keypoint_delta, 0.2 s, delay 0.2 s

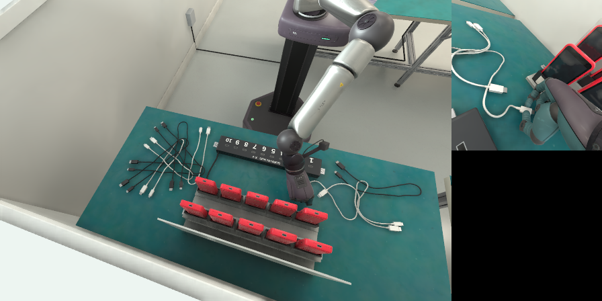R 232 748 194, 15 99 -2, 23 -5 -97, 1, tips 16 34 107, 18 57 110, 7 45 63, -10 43 56, -22 42 51. Base. Camera 754, -5 89 45, 100 6 0

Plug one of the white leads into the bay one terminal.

R502508501501500495499501503t500499500i500501500r500500500l500500500 B500500500
